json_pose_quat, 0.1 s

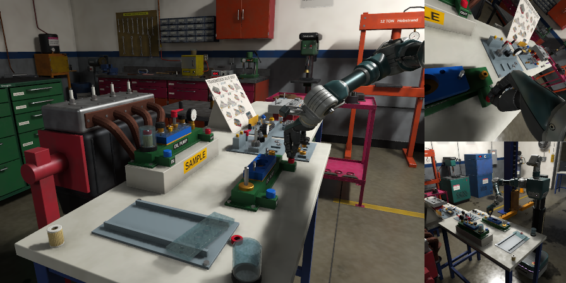R 436 -339 59, 1 -2 -100, 64 -76 3, 0, tips 15 42 124, 24 49 125, 7 50 124, -10 42 57, -22 41 52. Base. Camera 268 651 392, 40 -87 -28, -91 -42 -1
{"arm": {"position": [0.436, -0.339, 0.059], "rotation": [0.014, 0.939, 0.343, 0.003], "gripper": 0.000, "thumb": [0.015, 0.042, 0.124], "index": [0.024, 0.049, 0.125], "middle": [0.007, 0.050, 0.124], "ring": [-0.010, 0.042, 0.057], "little": [-0.022, 0.041, 0.052]}, "base": [0.000, 0.000, 0.000]}

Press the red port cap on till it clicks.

{"arm": {"position": [0.436, -0.339, 0.061], "thumb": [0.016, 0.052, 0.120], "index": [0.022, 0.045, 0.123], "middle": [0.006, 0.047, 0.123], "ring": [-0.011, 0.043, 0.056], "little": [-0.021, 0.042, 0.052]}}
